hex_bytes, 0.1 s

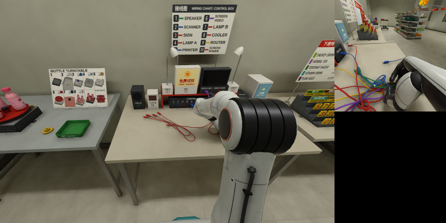R 366 584 612, 23 86 46, 90 0 -44, 4, tips 24 48 155, 25 86 157, 9 62 105, -14 57 94, -31 56 85. Base. Head -3 37. Camera 622, 0 60 80, 100 0 0

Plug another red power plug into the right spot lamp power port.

7F67F97E78687FA74CF89800800800800800800800800800800800800800800800800800800800800
